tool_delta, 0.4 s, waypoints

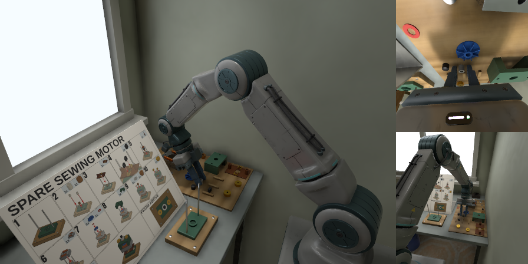R 16 602 742, 44 87 -23, 46 0 89, 24. Base. Camera 626, 1 48 87, 100 -1 0

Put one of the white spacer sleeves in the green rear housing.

R500500500499500499486
